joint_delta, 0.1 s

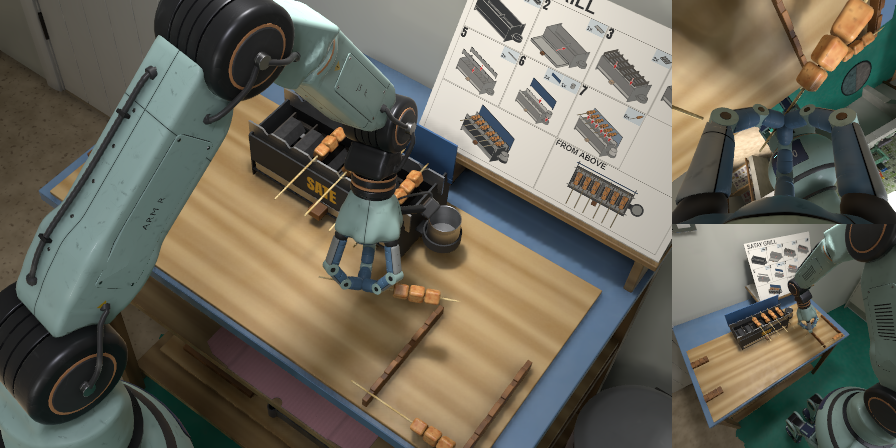R joints 11 33 108 -16 54 156, 357 -140 131, -38 -18 -91, -82 -38 43, 0, tips 0 -8 132, 6 5 132, -6 5 132. Torso joints 281. Base. Camera -260 -525 1242, 49 34 -80, 58 -82 0

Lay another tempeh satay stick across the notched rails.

R440486493483516478501t500503498i497497497m503497498
